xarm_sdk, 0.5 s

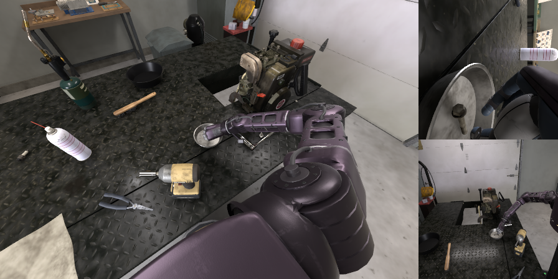R 478 -286 43, 65 -6 -76, 9 100 0, 8, tips 13 25 104, 13 54 105, 6 36 63, -8 34 56, -18 33 50. Base. Head -34 55. Camera 110 -43 642, 47 -32 -82, -56 -83 0
arm.set_servo_cartesian([478.3, -286.3, 43.5, -179.9, 40.8, 174.9])
arm.set_gripper_position(86)
arm.move_thumb(12.6, 24.5, 104.0)
arm.move_index(12.6, 54.1, 105.1)
arm.move_middle(5.6, 36.4, 62.9)
arm.move_ring(-8.4, 34.0, 55.8)
arm.move_little(-18.3, 33.0, 50.4)
base.move(0.0, 0.0, 0.0)
head.move(-34.0, 55.2)

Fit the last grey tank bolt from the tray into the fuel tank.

arm.set_servo_cartesian([481.8, -286.1, 14.9, -179.9, 40.8, 175.3])
arm.set_gripper_position(89)
arm.move_thumb(12.5, 24.4, 104.0)
arm.move_index(13.0, 54.8, 105.0)
arm.move_little(-17.7, 33.0, 49.6)
head.move(-34.0, 55.1)
